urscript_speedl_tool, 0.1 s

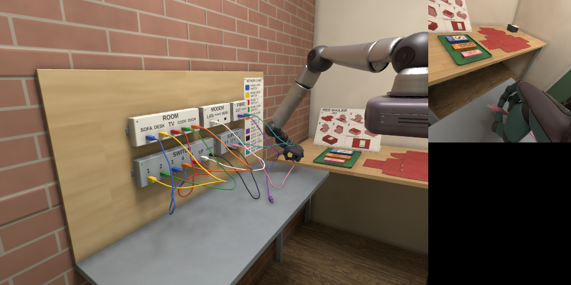R 388 409 1206, 5 92 38, 99 1 -14, 1, tips 17 34 106, 19 56 109, 7 45 63, -10 43 56, -22 41 51. Base. Camera 1278, -1 24 97, 100 4 0

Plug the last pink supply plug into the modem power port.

speedl(in_tool([-0.055, 0.062, -0.087, 0.23, 0.01, -0.58]), a=5)
rq_move(255)
set_thumb([0.005, 0.025, -0.020])
set_index([0.008, -0.025, -0.020])
set_middle([0.000, 0.000, 0.000])
set_ring([0.000, 0.000, 0.000])
set_little([0.000, 0.000, 0.000])
set_base([0.000, 0.000, 0.00])
